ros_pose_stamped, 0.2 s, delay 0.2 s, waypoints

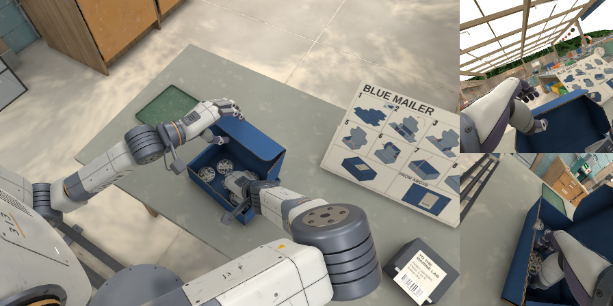R 500 -83 805, 4 0 -100, 23 97 0, 66, tips 15 6 124, 21 88 125, 4 88 126, -12 88 122, -28 90 109. L 558 -14 1038, 62 -33 -71, -75 2 -66, 52, tips 15 -13 124, 21 -80 125, 4 -80 125, -12 -81 121, -27 -83 109. Base. Camera 227 -311 1656, 38 35 -86, 67 -74 -1
right_pose: {position: {x: 0.5001, y: -0.0828, z: 0.8050}, orientation: {x: 0.114, y: 0.993, z: 0.000, w: 0.019}}
right_gripper: {position: 0.0665}
right_thumb: {thumb_x: 0.0150, thumb_y: 0.0061, thumb_z: 0.1242}
right_index: {index_x: 0.0207, index_y: 0.0876, index_z: 0.1251}
right_middle: {middle_x: 0.0038, middle_y: 0.0876, middle_z: 0.1257}
right_ring: {ring_x: -0.0123, ring_y: 0.0879, ring_z: 0.1217}
right_little: {little_x: -0.0278, little_y: 0.0899, little_z: 0.1090}
left_pose: {position: {x: 0.5581, y: -0.0137, z: 1.0384}, orientation: {x: -0.602, y: 0.701, z: -0.355, w: 0.138}}
left_gripper: {position: 0.0523}
left_thumb: {thumb_x: 0.0149, thumb_y: -0.0129, thumb_z: 0.1242}
left_index: {index_x: 0.0212, index_y: -0.0801, index_z: 0.1252}
left_middle: {middle_x: 0.0042, middle_y: -0.0805, middle_z: 0.1249}
left_ring: {ring_x: -0.0123, ring_y: -0.0811, ring_z: 0.1213}
left_little: {little_x: -0.0273, little_y: -0.0828, little_z: 0.1087}
base: {forward: 0.0000, left: 0.0000, turn_left: 0.000}

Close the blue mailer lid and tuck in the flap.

right_pose: {position: {x: 0.4968, y: -0.0559, z: 0.8201}, orientation: {x: 0.112, y: 0.994, z: -0.002, w: 0.017}}
right_gripper: {position: 0.0666}
right_thumb: {thumb_x: 0.0149, thumb_y: 0.0066, thumb_z: 0.1242}
right_index: {index_x: 0.0216, index_y: 0.0882, index_z: 0.1250}
right_middle: {middle_x: 0.0038, middle_y: 0.0884, middle_z: 0.1258}
right_ring: {ring_x: -0.0124, ring_y: 0.0879, ring_z: 0.1216}
right_little: {little_x: -0.0278, little_y: 0.0900, little_z: 0.1094}
left_pose: {position: {x: 0.5698, y: -0.0184, z: 1.0733}, orientation: {x: -0.660, y: 0.710, z: -0.236, w: 0.066}}
left_gripper: {position: 0.0509}
left_thumb: {thumb_x: 0.0146, thumb_y: -0.0136, thumb_z: 0.1239}
left_index: {index_x: 0.0212, index_y: -0.0803, index_z: 0.1252}
left_middle: {middle_x: 0.0042, middle_y: -0.0804, middle_z: 0.1249}
left_ring: {ring_x: -0.0122, ring_y: -0.0814, ring_z: 0.1213}
left_little: {little_x: -0.0274, little_y: -0.0831, little_z: 0.1087}
base: {forward: 0.0001, left: -0.0007, turn_left: 0.000}
